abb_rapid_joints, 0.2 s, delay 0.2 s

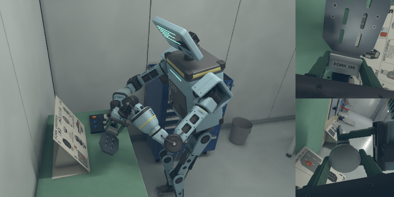R joints 66 18 -71 78 149 -19 141, 541 112 169, 28 96 0, -52 15 84, 62. L joints 60 21 -37 105 29 -104 118, 553 158 170, 50 -3 -87, 84 -24 49, 60. Torso joints 495. Camera 734 1199 1008, -30 -81 -51, -95 31 6
T_ROB_R: MoveAbsJ [65.5,17.6,-70.9,78.3,149.3,-18.7,141.4], vmax, fine, tool0;
T_ROB_R: g_MoveTo 61.5;
T_ROB_L: MoveAbsJ [59.6,21.2,-37.4,105.4,29.0,-103.6,118.2], vmax, fine, tool0;
T_ROB_L: g_MoveTo 60.0;
Set_torso [495.4];

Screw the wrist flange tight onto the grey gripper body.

T_ROB_R: MoveAbsJ [65.6,17.3,-71.0,78.1,149.5,-18.7,141.7], vmax, fine, tool0;
T_ROB_R: g_MoveTo 76.5;
T_ROB_L: MoveAbsJ [59.6,21.1,-37.7,105.7,28.7,-103.7,118.2], vmax, fine, tool0;
T_ROB_L: g_MoveTo 50.0;
